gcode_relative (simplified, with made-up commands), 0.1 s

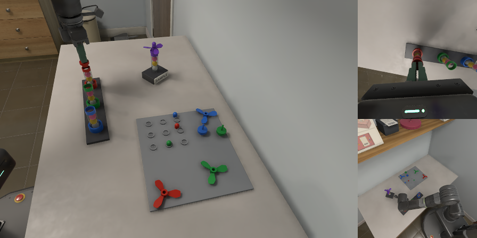R 323 443 137, 0 0 -100, 59 -81 0, 5. Base. Camera 670 -244 573, 1 69 -72, 100 4 5

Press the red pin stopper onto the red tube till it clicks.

G91 G1 X-0.4 Y0.0 Z-3.0 A0.0 B0.0 C0.0 S0.0
